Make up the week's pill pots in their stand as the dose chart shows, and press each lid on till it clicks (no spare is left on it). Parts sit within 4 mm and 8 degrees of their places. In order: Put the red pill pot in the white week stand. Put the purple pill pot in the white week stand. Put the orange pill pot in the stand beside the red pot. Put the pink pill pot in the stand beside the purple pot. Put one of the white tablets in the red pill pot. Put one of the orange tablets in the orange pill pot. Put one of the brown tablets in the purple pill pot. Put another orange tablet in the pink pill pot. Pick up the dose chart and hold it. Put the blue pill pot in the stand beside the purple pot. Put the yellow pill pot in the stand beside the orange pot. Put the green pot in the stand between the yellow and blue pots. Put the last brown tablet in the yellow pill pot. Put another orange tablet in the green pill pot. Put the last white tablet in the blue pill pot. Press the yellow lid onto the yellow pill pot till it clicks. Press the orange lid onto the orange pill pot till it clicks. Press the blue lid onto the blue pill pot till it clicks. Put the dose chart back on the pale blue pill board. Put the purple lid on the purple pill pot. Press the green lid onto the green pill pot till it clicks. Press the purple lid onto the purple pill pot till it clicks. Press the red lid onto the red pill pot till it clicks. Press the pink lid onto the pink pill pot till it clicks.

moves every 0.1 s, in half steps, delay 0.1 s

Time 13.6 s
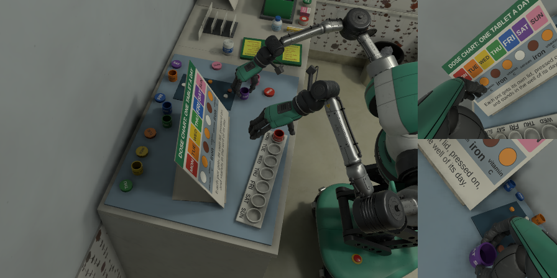C552 R543780526500600500405500470031t515524624i524570625m506570625r490540560l479540554e644727563 L553726431500600500600500495096t515512623i521394624m504394625r487393622l472396602e611717360

R547418501500488500500
R577434501498484500500t501514497l500501498e557524530
R599456501498482498500t501516496i499490498m500493498r499501499e566546537
R609474502500480498500t501518496i499489498
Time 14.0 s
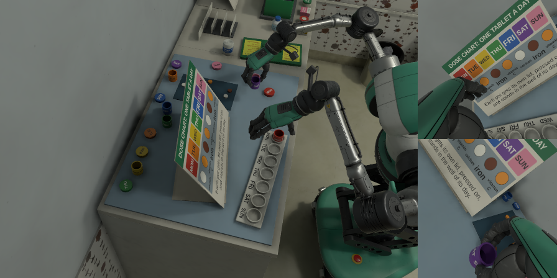C552 R552767526499600500407499463031t515524624i524570625m506570625r490541557l479540552e652728566 L553726431500600500600500495096t515512623i521394624m504394625r487393622l472396602e611717360

R613480501500478498500m500492498r500501499l500501499
R615484501500478498500r500501499
R613486499500480498500t502516496i499490498m500493498
R607492500500482498500t502514497i499491498m500494498
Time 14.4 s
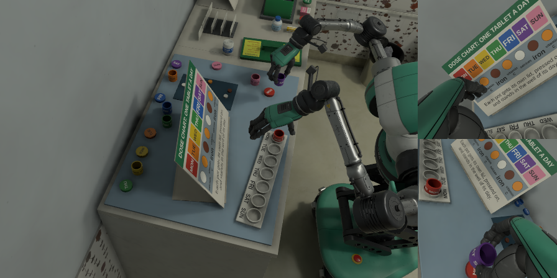C552 R578762526499600499414499448031t514524624i524570626m506570625r490542556l478541551e667743573 L554726431500600500600500495096t515512623i521394624m504394625r487393622l472396602e611717360

R599498499500484498500t502513497i499492498m500495498
R583504500502488498500t502511498i499493498m500496499
R565510500501492496500
R536508501t501510498i499494499
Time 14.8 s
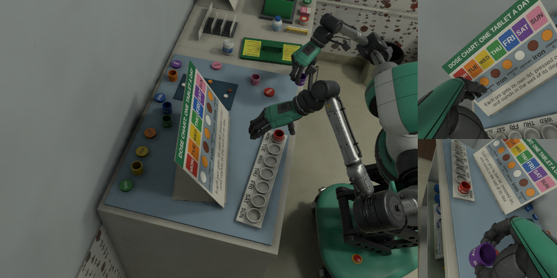C552 R595761526499600500419499441031t515524624i524570626m507570625r490543556l478542551e675761573 L554726431500600500600500495096t515512623i521394624m504394625r487393622l472396602e611717360

R514504500t501511498
hold
Rt501509498m499497499
Rt501507499i499495499m499498500
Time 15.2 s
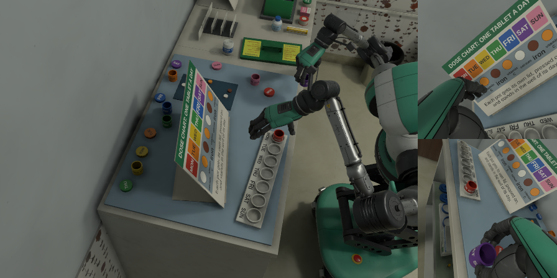C552 R600763526500600500420500440032t515524624i524570626m507570625r490543556l478542551e677766572 L554726431500600500600500495096t515512623i521394624m504394625r487393622l472396602e611717360

Rl500500501
Re490514498
Rr500500501e483524496
Rt500506499e477526495
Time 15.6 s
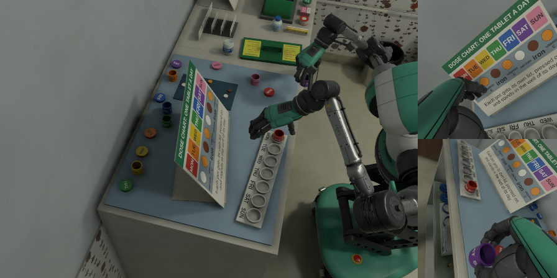C552 R600763527500600500420500440032t515523624i524570626m506570626r490543556l478542551e676767572 L554726431500600500600500495096t515512623i521394624m504394625r487393622l472396602e611717360

Re475528494
Ri499496499m501499499e473530492
Rl501500501e468532489
Re466536487
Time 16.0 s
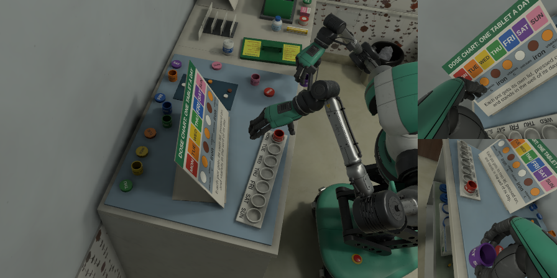C552 R600763527500600500420500440032t515523624i524570626m506570625r490542557l478542552e671772571 L553726431500600500600500495096t515512623i521394624m504394625r487393622l472396602e611717360

R500498498t501507499i500495499m500498500e468532487
Rt501508498m500497499e481518493
Rt501509498i499493499m500496499r500500499l500500499
hold
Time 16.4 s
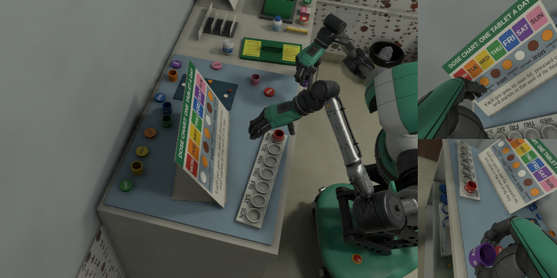C552 R600763526500600500420500440032t515524624i524570626m507570625r490542557l478542552e665778568 L553726431500600500600500495096t515512623i521394624m504394625r487393622l472396602e611717360

Rt501509498r500501499
hold
R500500500
Re487514492
Re476524487
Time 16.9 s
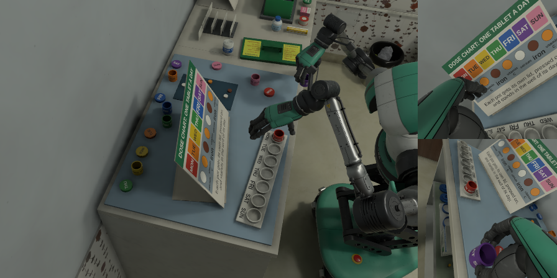C552 R600763526501600500420500440032t515524624i524570626m507570625r490543556l478542551e665778568 L554726431500600500600500495096t515512623i521394624m504394625r487393622l472396602e611717360

R497496496e472520488 L499500496
R487484480500492500500e474484502 L502504473
R473466457500484500500e476442518 L506508445
R468458446500480502500 L509510428
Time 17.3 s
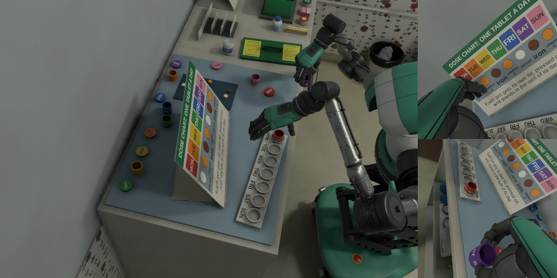C552 R599762525501600499422500438032t515524624i524570626m507570625r490543556l478542551e659780567 L554726429500600500600500495096t515512623i521394624m504394625r487393622l472396602e611717359

R468460446500480502500t501511498 L509510428
R468460448498480500500t501512498i500493498m499496499 L508510430
R463454441498474500500 L509512422
R457446426498468502500e386476454 L508516408
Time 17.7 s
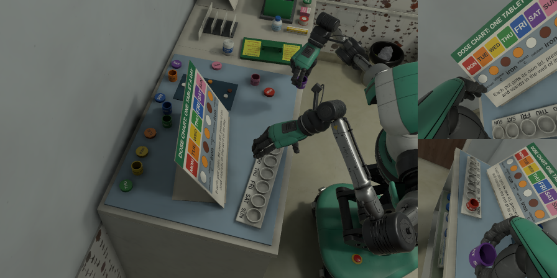C552 R593754515501600501430501429032t515524624i524570626m507570625r490543556l478542551e651765569 L555728416499600501600501495096t515512623i521394624m504394625r487393622l472396602e616722347

R459442413500466502500m500496499e398456453 L511518397
R464444410500470502500e414446450 L513516395e554530441
R472448409498474502500e423452445 L513514397
R476452407498480500500t502511498e435450445 L513514399
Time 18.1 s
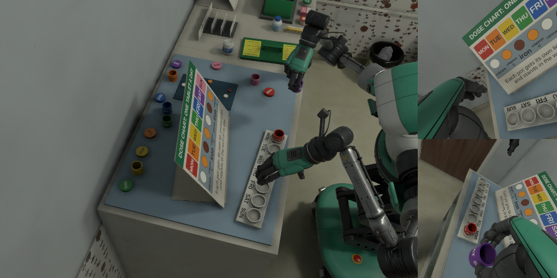C552 R584742497501600501450501413031t515524624i525570625m506570625r490543556l478542551e629757559 L557733393499600501600501495096t515512623i521394624m504394625r487393622l472396602e626729334

R481462402498488500500t502510498e445452445 L511516399
R487472397 L510516402
R491486396498506502500 L510516407
R490498394498516502500 L510518416
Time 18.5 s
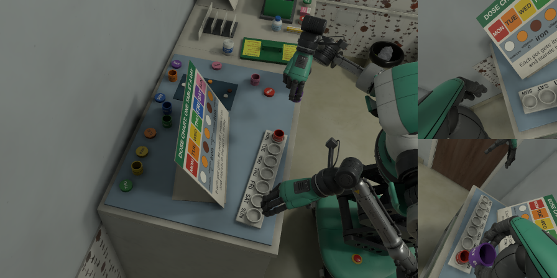C552 R579734476501600500459501409031t515524624i525570625m506570625r490543556l478542551e616747547 L560736372499600501600501495096t515512623i521394624m504394625r487393622l472396602e637736325

R487512397498526502500 L508518430
R483526399498532502500 L506516447
R478534408498534500500 L505510469
R475538417498536500500
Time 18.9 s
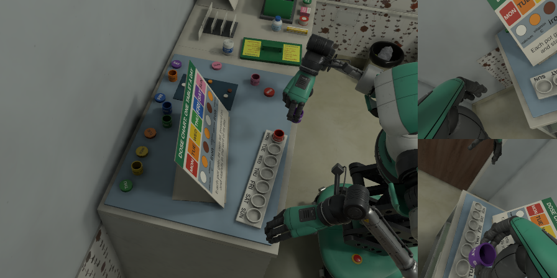C552 R576736455500600501445501417031t516524624i525570625m506570625r490543556l478542551e609743535 L561740357500600501600500495096t515512623i521394624m504394625r487393622l472396602e645741321

R471540426498538502500e484488458
R470542432498540502500
R468542434498540502500 L500498500
R466544434498538502500
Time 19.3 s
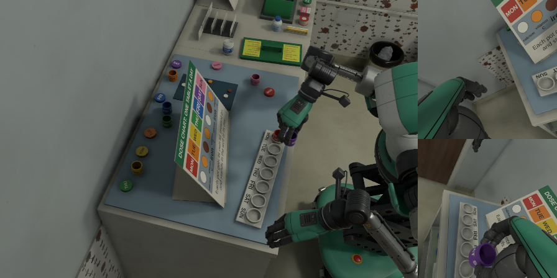C552 R570744438500600500425501434031t516524624i525570625m506570625r490543556l478542551e605741524 L562740356500600500600500495096t515512623i521394624m504394625r487393622l472396602e646742321

R462548435498538502500
R458550435498538500500
R456552434500538500500
R453554430500538502500
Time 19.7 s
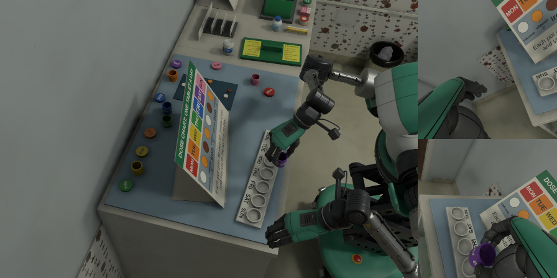C552 R562754424500600500410500457031t516524624i525570625m506570625r490543556l478542551e602740511 L561740355500600500600500495096t515512623i521394624m504394625r487393622l472396602e646742321

R453554432498534502500
R457550440498528502500e503496427
R462544451498522502500e507486440
R470534460498516502500e511480452
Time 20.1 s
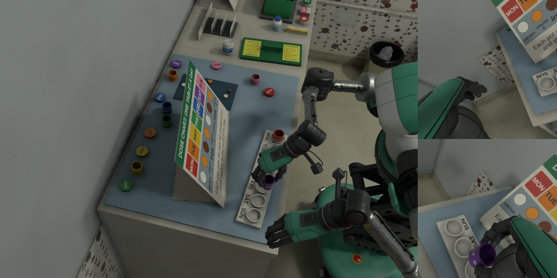C552 R554764411500600500403500478031t516524624i525570625m506570625r490543556l478542551e601740494 L561740355500600500600500495096t515512623i521394624m504394625r487393622l472396602e646742321

R482520476498510500500t500510498i498493499m500497500
hold
R498502500
hold
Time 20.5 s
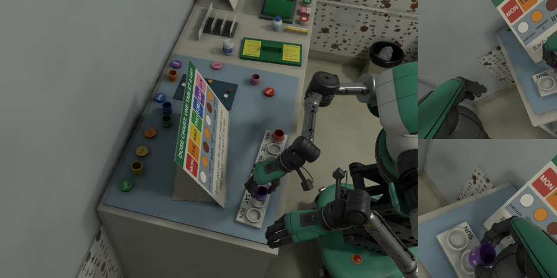C552 R549770404500600500401500487032t515524624i524570626m506570626r490543556l478542551e603738486 L562740355500600500600500495096t515512623i521394624m504394625r487393622l472396602e646742321

Rt500508498i500494498m500498499
Ri500494499
Rt501507499r500499500
Rt501510498i499494499m500497499
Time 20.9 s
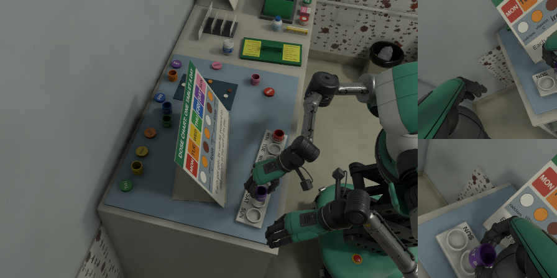C552 R548770404500600500401500487032t514523624i524570625m506570626r490543556l478542551e603738487 L561740355500600500600500495096t515512623i521394624m504394625r487393622l472396602e646742321

Rt502511498i499493498m500496499
Rr500501500 L502498500
Rm500497499
hold
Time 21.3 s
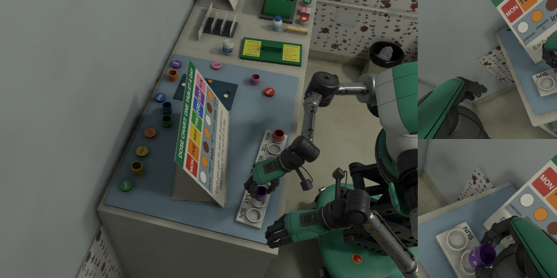C552 R548770404500600500401500487032t515523624i524570625m506570625r490543556l478542551e603738487 L562740355500600500600500495096t515512623i521394624m504394625r487393622l472396602e646742321

hold
R501516504e499496508
R501532506e498494512
R501536504t501512498m500496499r499500499e498502510
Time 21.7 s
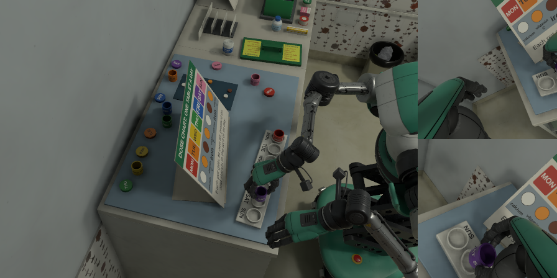C552 R548772405500600500401500487032t515523624i524570625m506570625r490543556l478542551e603738487 L562740355500600500600500495096t515512623i521394624m504394625r487393622l472396602e646742321

R500530502e497508507
R500522500
R502518500
R502512500t501510498m500497499
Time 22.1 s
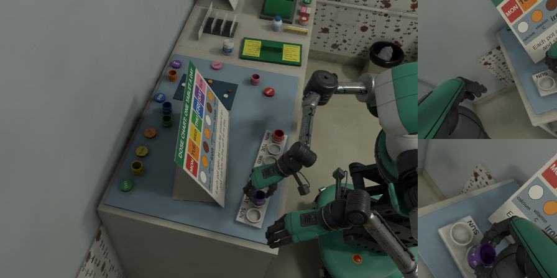C552 R548778405500600500401500488031t515524625i524570625m506570625r489543556l478542551e602739489 L562740355500600500600500495096t515512623i521394624m504394625r487393622l472396602e646742321

R500512500
R500508500t501509498i499494499m500498499
R500504500t501507498i499495499
Rt500502500i500498500m500499500
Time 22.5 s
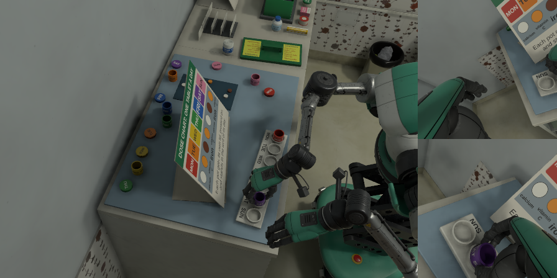C552 R548780405500600500401500487032t515524624i524570625m506570625r489543556l478542551e602740489 L562740355500600500600500495096t515512623i521394624m504394625r487393622l472396602e646742321

Rt500499500i500501500m500501500
Rt500499500
Rt500499500i500502500m500502500
Rt500498500i500502500m500503500
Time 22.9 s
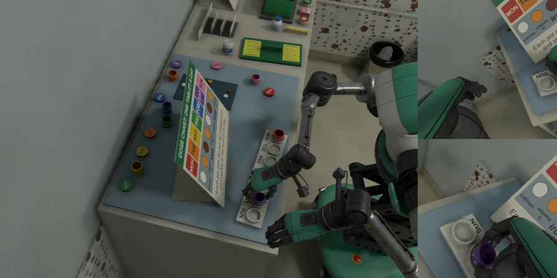C552 R548781405500600500401500487035t515522625i524571626m506571625r489543556l478542551e602740489 L562740355500600500600500495096t515512623i521394624m504394625r487393622l472396602e646742321

Rt500495500i500505500m500506500r500499501l500499501
Rt500495500i500505500r500500503l500499504
Rr500499504l500499503
Rr501497504l501498504
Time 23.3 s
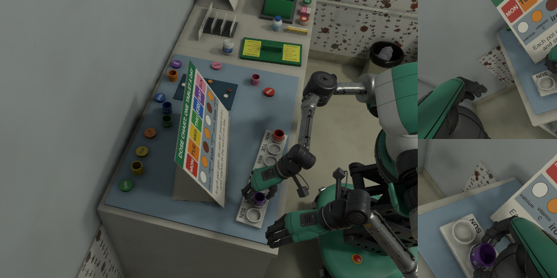C552 R548780405500600500401500487044t514518625i524576626m506577625r490542557l478541553e602740489 L562740355500600500600500495096t515512623i521394624m504394625r487393622l472396602e646742321

Rr500498505l501498503
Rr500499505l501499503
hold
Rr500500502l501500502
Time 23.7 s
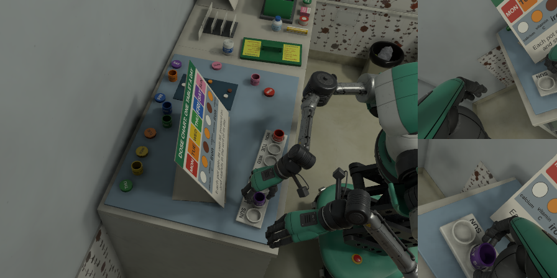C552 R548780405500600500401500487046t514516625i524577626m506577625r490540564l478539557e602740489 L562740355500600500600500495096t515512623i521394624m504394625r487393622l472396602e646742321

hold
R502496500r500500501
R502476502
R503454506
R512440527e506460527
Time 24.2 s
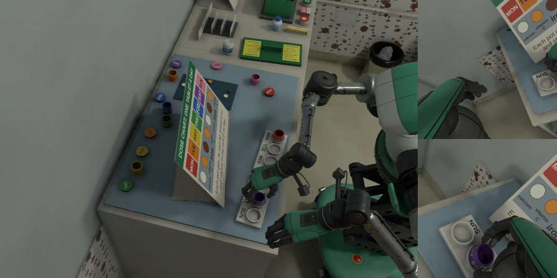C552 R548777405500600500401500487046t514516625i524577626m506577625r490540566l479538559e602739489 L562740355500600500600500495096t515512623i521394624m504394625r487393622l472396602e646742321

R526440551e506450554
R539444571e508454578
R545454582e507474588
R546454588e512482593
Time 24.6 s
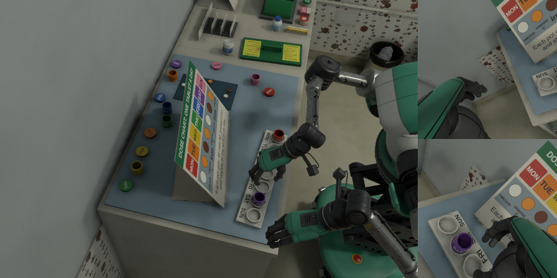C552 R554766416499600500401499488047t514516625i524577626m506577625r490540566l479538559e603731499 L562740355500600500600500495096t515512623i521394624m504394625r487393622l472396602e646742321

R546456588e518484590
R546456588e523484586
R548456588e528486581
R547456586
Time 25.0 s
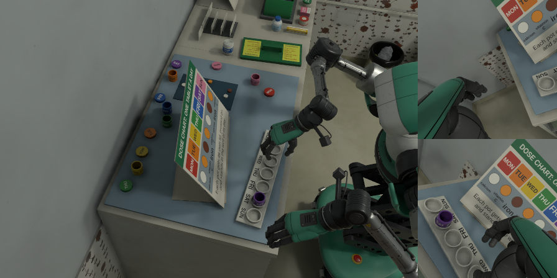C552 R564756435499600499401499487047t514516625i524577626m506577625r490540566l479538559e607727518 L562740355500600500600500495096t515512623i521394624m504394625r487393622l472396602e646742321

R545456586
R546456588
R548456588
R548458588e549498570
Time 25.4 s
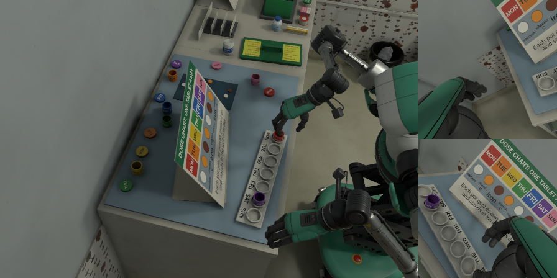C552 R574747453499600499401499487047t514516625i524577626m506577625r490540566l479538559e614726534 L562740355500600500600500495096t515512623i521394624m504394625r487393622l472396602e646742321

R546462588e552500567
R543470583e552506561
R540480577e551510555
R536492563
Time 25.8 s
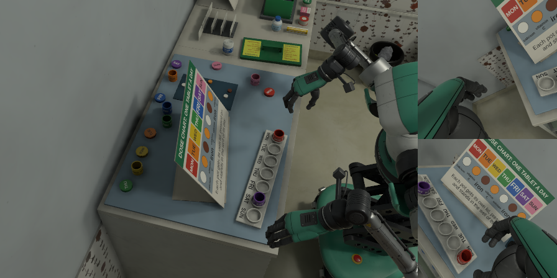C552 R583740471499600499401499487047t514516625i524577626m506577625r490540566l479538559e625726549 L562740355500600500600500495096t515512623i521394624m504394625r487393622l472396602e646742321

R528500550
R517506530
hold
L500500500
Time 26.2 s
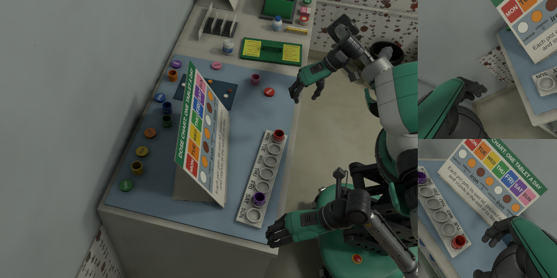C552 R588740480499600499401499487047t514516625i524577626m506577625r490540566l479538559e632730557 L562740356500600500600500495096t515512623i521394624m504394625r487393622l472396602e646742321

hold
R500500500
L500502500
R498502500e507492503 L500502500500500498500e508488499
Re513484504 L500502500e514478498
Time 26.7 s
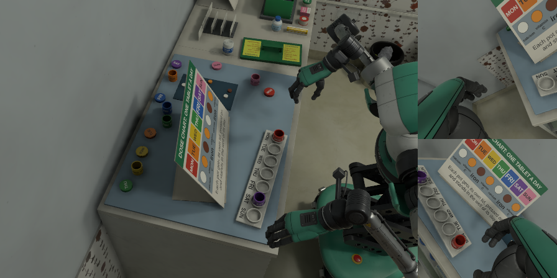C552 R588740479500600500401500487047t514516625i524577626m506577625r490540566l479538559e632730557 L562740356500600500600500495096t515512623i521394624m504394625r487393622l472396602e646742321

R502500500e517478508 Le520472497
Re517478508 Le521472495
R500502500500500498500e521472507 Le526464496
R500502500e521470507 Le526462496
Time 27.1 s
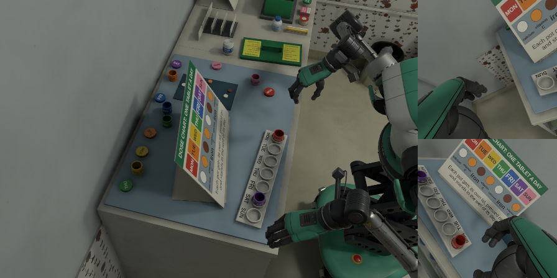C552 R588741479500600500401500487047t514516625i524577626m506577625r490540566l479538559e635726558 L562740356500600500600500495096t515512623i521394624m504394625r487393622l472396602e649736320

Re519476507 Le521468495
Re517476506 Le519470495
R500500500e517474506 Le518468497
R502498500e517474505 Le518468497
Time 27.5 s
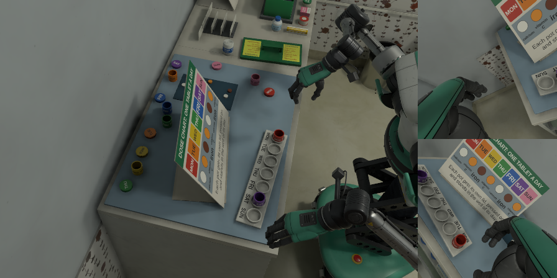C552 R587741479501600500401501487047t514516625i524577626m506577625r490540566l479538559e639720559 L562740355501600500600499495096t515512623i521394624m504394625r487393622l472396602e654729320

Re517474504 L502500500e518468497
R502498500e517474504 L502498500e516468498
R502498500500500502500e517474504 Le516468498
Re515476504 L502498500e514472498
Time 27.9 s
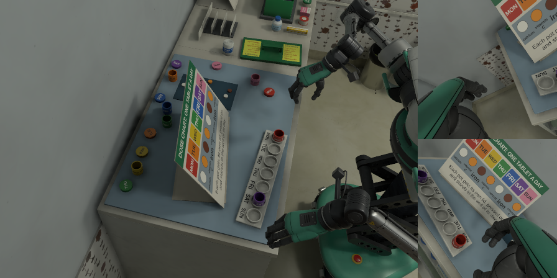C552 R588740479501600500401501487047t514516625i524577626m506577625r490540566l479538559e642714560 L562740356501600500600499495096t515512623i521394624m504394625r487393622l472396602e657722319

Re509486503 Le508482499
hold
hold
hold
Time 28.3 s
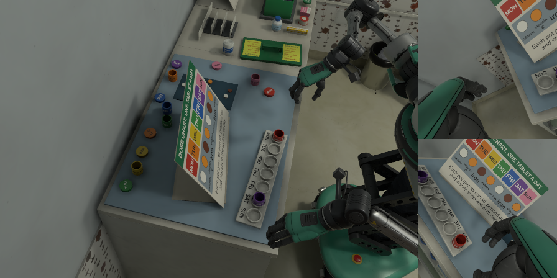C552 R588741479500600500401500487047t514516625i524577626m506577625r490540566l479538559e644711560 L562740355501600500600499495096t515512623i521394624m504394625r487393622l472396602e659718319

L500496500500500502500
hold
B501501500
B504503498
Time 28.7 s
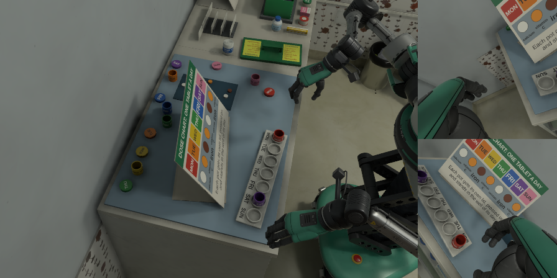C552 R588741479500600500401500487047t514516625i524577626m506577625r490540566l479538559e644711560 L562740355500600500600500495096t515512623i521394624m504394625r487393622l472396602e659718319

R498498500 B509506496
B515509493
B521513491
B526516489
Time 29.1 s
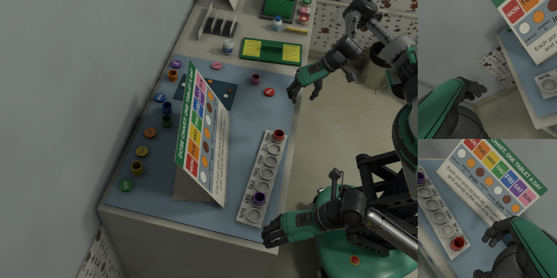C552 R585740479500600500401500488047t514516625i524577626m506577625r490540566l479538559e642711559 L557740355500600500600500494096t515512623i521394624m504394625r487393622l472396602e654718317

B530519487
B533521486
B536523484
B539524483
